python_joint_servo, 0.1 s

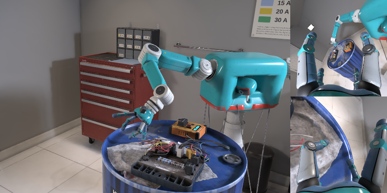R joints 44 108 -66 102 -128 69 16, 362 -742 937, 13 -73 -67, -98 -19 2, 66, tips 0 -40 123, 97 0 108, 0 40 123, -96 0 108. L joints 65 28 -14 89 -55 81 -129, 424 37 1200, -38 -92 -10, -92 38 4, 126, tips 0 73 123, 73 0 123, 0 -73 123, -73 0 123. Torso joints 397. Camera 1312 -923 1397, -92 24 -30, 24 97 4
right.servo_j([0.767, 1.883, -1.150, 1.780, -2.239, 1.203, 0.276])
right.gripper.move(0.066)
right.move_thumb(0.000, -0.040, 0.123)
right.move_index(0.097, 0.000, 0.108)
right.move_middle(0.000, 0.040, 0.123)
right.move_ring(-0.096, 0.000, 0.108)
left.servo_j([1.127, 0.482, -0.236, 1.549, -0.953, 1.409, -2.243])
left.gripper.move(0.126)
left.move_thumb(0.000, 0.073, 0.123)
left.move_index(0.073, 0.000, 0.123)
left.move_middle(0.000, -0.073, 0.123)
left.move_ring(-0.073, 0.000, 0.123)
torso.move(0.397)

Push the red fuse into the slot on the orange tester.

right.servo_j([0.762, 1.889, -1.152, 1.802, -2.247, 1.208, 0.295])
right.move_middle(0.000, 0.039, 0.123)
